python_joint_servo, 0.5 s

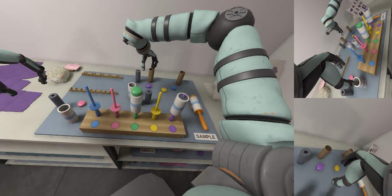R joints 126 60 -115 83 -128 116 -96, 591 -316 1019, 0 0 -100, 13 -99 0, 48, tips 13 9 105, 18 70 106, 3 70 105. L joints 100 70 -56 106 132 -84 26, 491 117 1106, 0 1 -100, -48 88 1, 48, tips 13 -9 104, 18 -70 105, 3 -70 105. Torso joints 186. Base. Head -29 37. Camera 172 -43 1304, 56 -39 -73, -48 -87 10
right.servo_j([2.195, 1.044, -2.003, 1.450, -2.234, 2.021, -1.677])
right.gripper.move(0.048)
right.move_thumb(0.013, 0.009, 0.105)
right.move_index(0.018, 0.070, 0.106)
right.move_middle(0.003, 0.070, 0.105)
left.servo_j([1.750, 1.226, -0.971, 1.853, 2.307, -1.471, 0.449])
left.gripper.move(0.048)
left.move_thumb(0.013, -0.009, 0.104)
left.move_index(0.018, -0.070, 0.105)
left.move_middle(0.003, -0.070, 0.105)
torso.move(0.186)
base.move(0.000, 0.000, 0.000)
head.move(-0.515, 0.646)

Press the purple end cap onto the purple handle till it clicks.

right.servo_j([1.920, 0.950, -1.972, 1.184, -2.216, 1.847, -1.578])
right.gripper.move(0.049)
left.servo_j([1.750, 1.227, -0.971, 1.854, 2.308, -1.471, 0.450])
left.gripper.move(0.049)
left.move_index(0.017, -0.070, 0.105)
